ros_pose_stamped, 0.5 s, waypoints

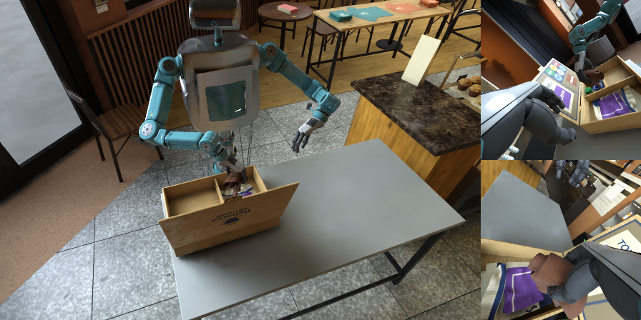R 495 -74 220, 0 0 -100, 63 78 0, 29, tips 15 23 124, 21 66 125, 4 68 125. L 507 209 332, 14 -27 -95, -45 84 -31, 45, tips 15 -17 124, 21 -77 125, 4 -77 125. Base. Camera 1297 -305 1162, -68 21 -70, 31 95 -2
right_pose: {position: {x: 0.4955, y: -0.0736, z: 0.2202}, orientation: {x: 0.335, y: 0.942, z: 0.000, w: 0.001}}
right_gripper: {position: 0.0292}
right_thumb: {thumb_x: 0.0151, thumb_y: 0.0231, thumb_z: 0.1241}
right_index: {index_x: 0.0206, index_y: 0.0662, index_z: 0.1254}
right_middle: {middle_x: 0.0043, middle_y: 0.0685, middle_z: 0.1248}
left_pose: {position: {x: 0.5074, y: 0.2087, z: 0.3321}, orientation: {x: -0.239, y: 0.958, z: -0.152, w: 0.037}}
left_gripper: {position: 0.0449}
left_thumb: {thumb_x: 0.0154, thumb_y: -0.0169, thumb_z: 0.1244}
left_index: {index_x: 0.0211, index_y: -0.0771, index_z: 0.1252}
left_middle: {middle_x: 0.0041, middle_y: -0.0767, middle_z: 0.1253}
base: {forward: 0.0000, left: 0.0000, turn_left: 0.000}

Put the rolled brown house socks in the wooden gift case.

right_pose: {position: {x: 0.4296, y: -0.1833, z: 0.1871}, orientation: {x: 0.590, y: 0.808, z: 0.000, w: 0.001}}
right_gripper: {position: 0.0280}
right_thumb: {thumb_x: 0.0146, thumb_y: 0.0242, thumb_z: 0.1238}
right_index: {index_x: 0.0213, index_y: 0.0647, index_z: 0.1250}
right_middle: {middle_x: 0.0043, middle_y: 0.0679, middle_z: 0.1247}
left_pose: {position: {x: 0.5073, y: 0.2085, z: 0.3322}, orientation: {x: -0.239, y: 0.958, z: -0.152, w: 0.037}}
left_gripper: {position: 0.0459}
left_thumb: {thumb_x: 0.0153, thumb_y: -0.0171, thumb_z: 0.1244}
left_index: {index_x: 0.0212, index_y: -0.0774, index_z: 0.1254}
left_middle: {middle_x: 0.0039, middle_y: -0.0766, middle_z: 0.1250}
